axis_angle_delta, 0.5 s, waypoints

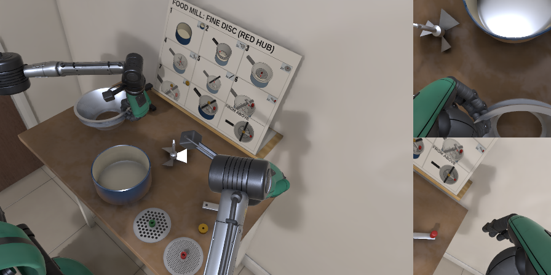R 462 -377 310, 0 0 -100, 100 0 0, 96, tips 15 -12 123, 21 106 124, 4 106 125, -13 107 122, -28 104 102. L 565 160 109, -4 73 -69, -17 67 72, 0, tips 15 -43 122, 21 -54 123, 5 -55 124, -13 -51 120, -27 -54 108. Base. Camera 152 -478 804, 55 39 -74, 65 -75 10

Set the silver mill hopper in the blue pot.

right position: 0.0 0.0 0.0
left position: 0.0 0.0 1.7; rotation: 0.75 -0.64 0.15 2.6; thumb: 0.5 -3.1 -1.9; index: -0.1 1.3 -0.7; middle: 0.0 1.3 -0.8; ring: 0.0 0.3 -0.1; little: 0.0 0.0 0.0
base: 0.0 0.0 0.0
